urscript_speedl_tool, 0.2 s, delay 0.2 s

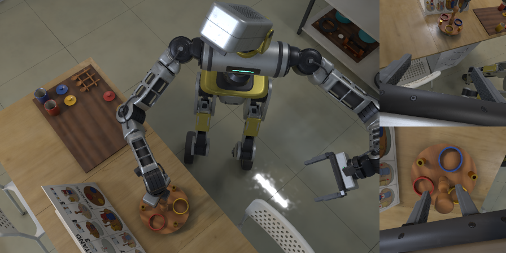R -93 1344 357, 0 100 0, 47 0 88, 46. L 414 1131 356, -76 64 -9, -14 -4 99, 110. Base. Camera 1511, 2 90 43, 100 -2 0

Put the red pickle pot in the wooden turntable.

speedl(in_tool([0.232, 0.076, -0.028, 0.04, 0.46, -0.51]), a=5) # right
rq_move(123) # right
speedl(in_tool([0.000, 0.000, 0.000, 0.00, 0.00, 0.00]), a=5) # left
rq_move(0) # left
set_base([0.000, 0.000, 0.00])
